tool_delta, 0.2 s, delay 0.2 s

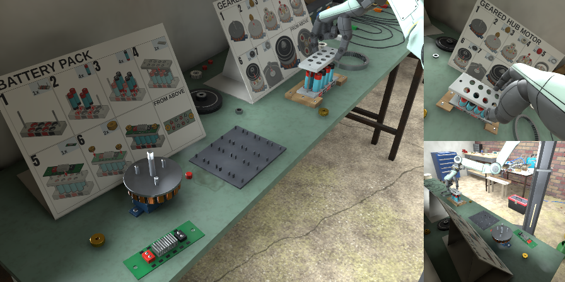R 331 526 1143, -7 99 -9, -76 0 65, 33, tips 19 20 149, 20 91 150, 8 54 76, -13 52 67. Base. Camera 642, -1 60 80, 100 1 0

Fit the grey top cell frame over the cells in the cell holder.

R496499498500499499485t502520497i502480496m500500500r500500500 B500500500
